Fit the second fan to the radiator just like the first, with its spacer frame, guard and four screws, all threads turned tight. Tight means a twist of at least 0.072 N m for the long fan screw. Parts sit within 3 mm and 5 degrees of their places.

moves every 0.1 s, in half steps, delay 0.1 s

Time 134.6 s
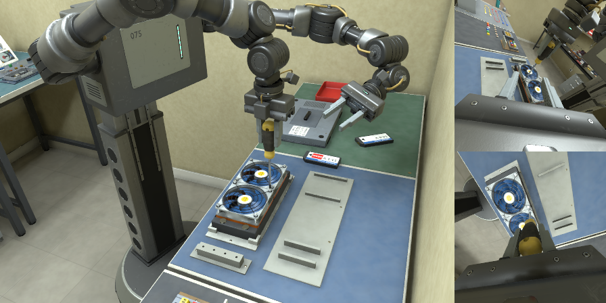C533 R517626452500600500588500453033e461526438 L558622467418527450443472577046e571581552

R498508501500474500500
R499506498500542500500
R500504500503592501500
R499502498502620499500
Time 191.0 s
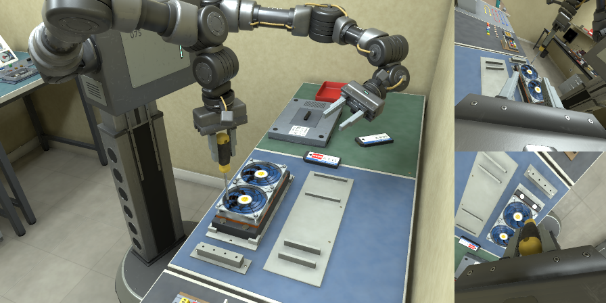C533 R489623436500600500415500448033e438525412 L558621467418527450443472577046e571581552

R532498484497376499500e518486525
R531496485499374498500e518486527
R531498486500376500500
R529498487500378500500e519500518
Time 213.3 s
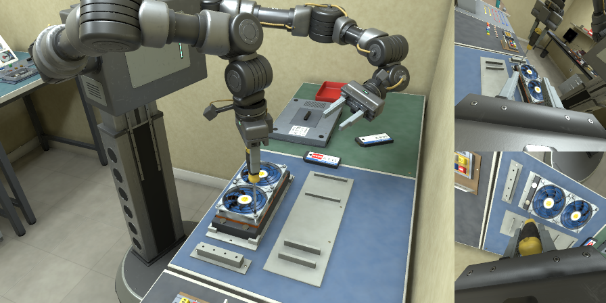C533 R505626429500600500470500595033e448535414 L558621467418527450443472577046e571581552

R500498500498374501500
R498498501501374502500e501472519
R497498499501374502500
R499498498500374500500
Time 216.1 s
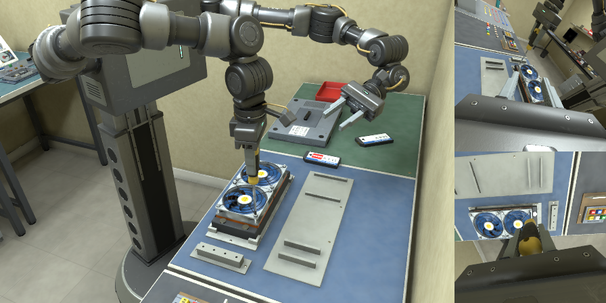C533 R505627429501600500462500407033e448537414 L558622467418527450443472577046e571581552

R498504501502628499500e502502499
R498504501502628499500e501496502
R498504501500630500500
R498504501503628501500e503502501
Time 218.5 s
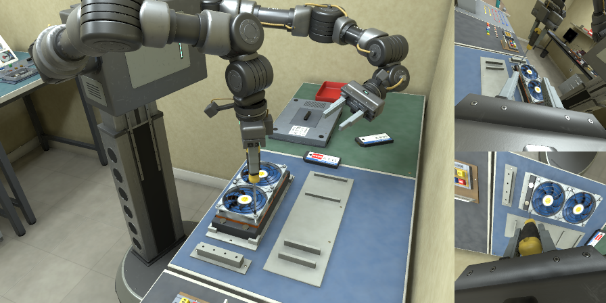C533 R505626429500600500486500599033e448536415 L558621467418527450443472577046e571581552

R500500500500384500500
R500498500500384500500
R497498499500384500500
R497498499498384501500e501474519
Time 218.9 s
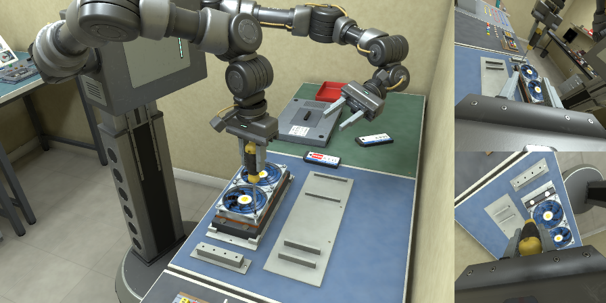C533 R505626429500600500419500559033e448531417 L558621467418527450443472577046e571581552

R499500498498382501500
R500500500500384500500e501490508
R500498500500384500500e498498501
R499498498500384500500e499502498
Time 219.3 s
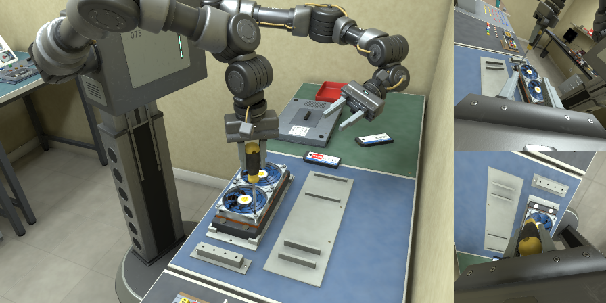C533 R505626429500600500402500482033e449527420 L558621467418527450443472577046e571581552

R499498498500384500500
R500500500500384500500e501504497
R500500500500392500500
R500506500500426500500
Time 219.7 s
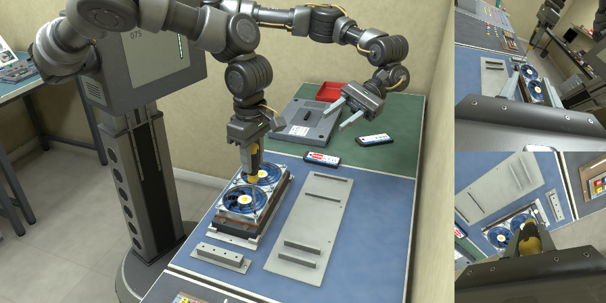C533 R505626429500600500444500417033e448527420 L558621467418527450443472577046e571581552

R500508500500472500500
R500508500500512500500
R500502500500538500500
R498502501500574500500
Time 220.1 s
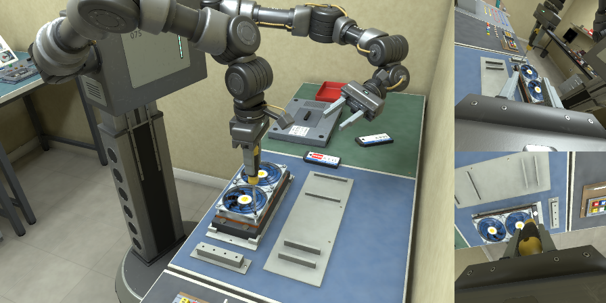C533 R505627429500600500457500410033e449528420 L558621467418527450443472577046e571581552

R498502501500606500500
R498502501502624499500
R498502501502628499500
R498502501502628499500e500526483
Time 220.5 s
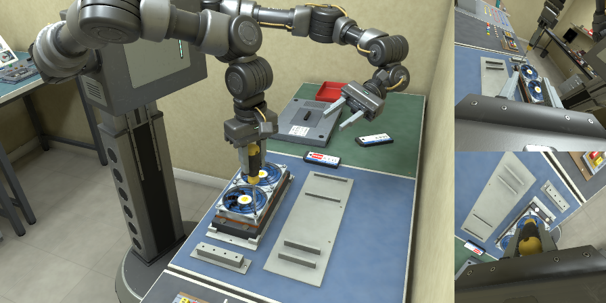C533 R505627429500600499409500459033e448532417 L558622467418527450443472577046e571581552

R498502501502628499500
R498502501502628499500e501518491
R500502500502628499500
R501502502502626499500e502518493
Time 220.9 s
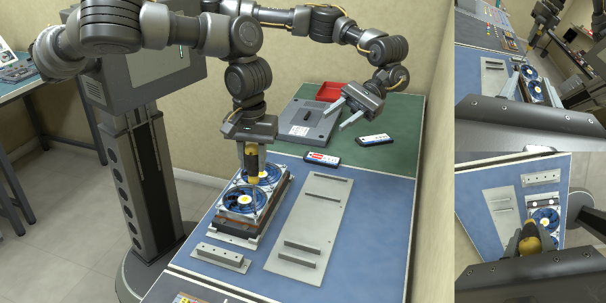C533 R505627429501600500410501544033e448536414 L558622467418527450443472577046e571581552

R501502502500628500500e504508499
R501502502502628499500e502504499
R500502500502628499500e500500500
R500502500502628499500
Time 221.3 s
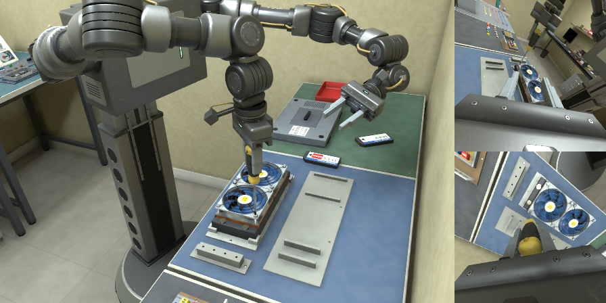C533 R505627429500600499475501597033e448538413 L558621467418527450443472577046e571581552

R500500500500456500500e500500500
hold
hold
hold
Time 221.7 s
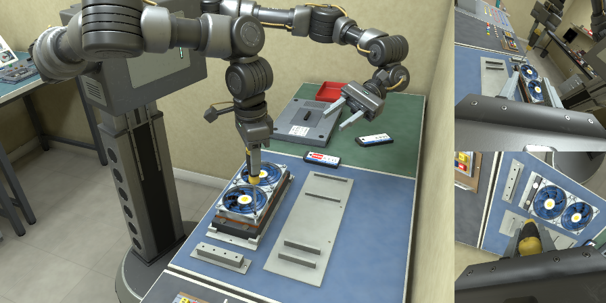C533 R505627429500600500470500595033e448538413 L558622467418527450443472577046e571581552

hold
hold
R500498500500506500500
R500496500500512500500
R500492500
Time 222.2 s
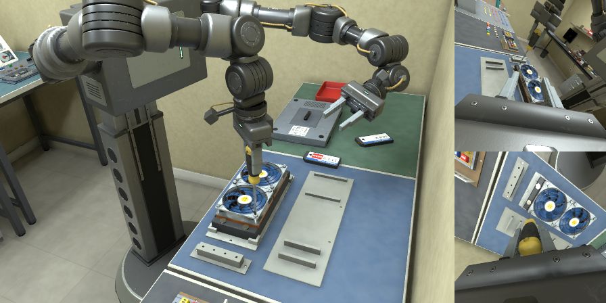C533 R505627429500600499469501595033e448538413 L558621467418527450443472577046e571581552

R500488500500496500500
R499486503500452500500
R498488505500406500500
R495492510501380502500e500468517
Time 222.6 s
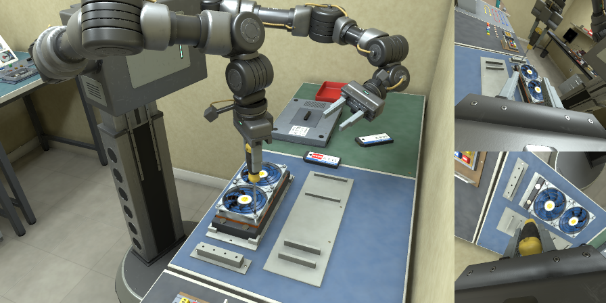C533 R505625429500600500462501592033e448537414 L558621467418527450443472577046e571581552

R493494515501374502500e498466518
R491494522500374500500e499466520
R489494528500372500500
R488496530500372500500
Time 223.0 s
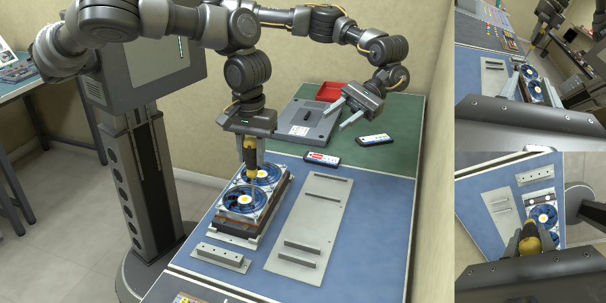C533 R504624432500600500406500533033e448531417 L558622467418527450443472577046e571581552

R488496532500374500500
R488496536500376500500e501468527
R487496539500374500500e503464531
R485496542500374500500
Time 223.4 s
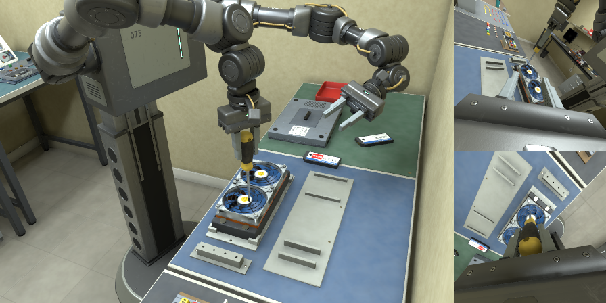C533 R502624438500600500415500448033e448525421 L558622467418527450443472577046e571581552

R484498544500374500500
R484498544500372500500
R486498543501372502500e507472536
R486498543501374502500e506470540
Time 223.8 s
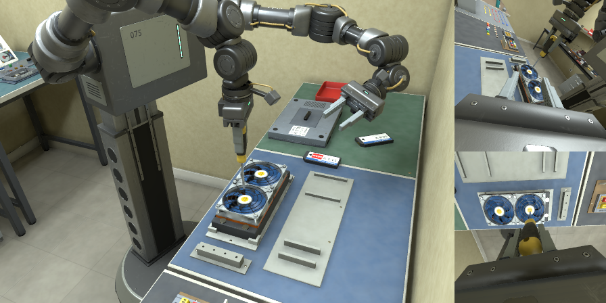C533 R498623447500600500485500401033e448519427 L558621467418527450443472577046e571581552

R485500542500372500500
R487500539500374500500
R488500536500372500500
R486502533500376500500
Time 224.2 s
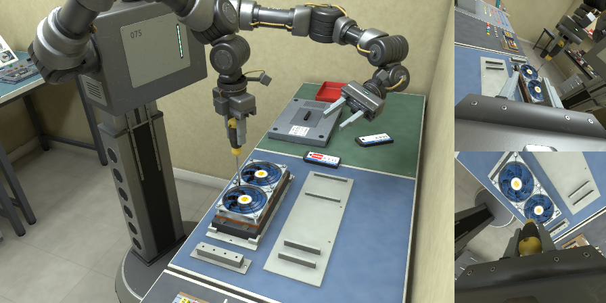C533 R496623455500600500567500426033e449514434 L558622467418527450443472577046e571581552

R488502530500374500500e506494517
R491502527499374503500e506496517
R493502522501374502500e506492521
R495504515501374502500
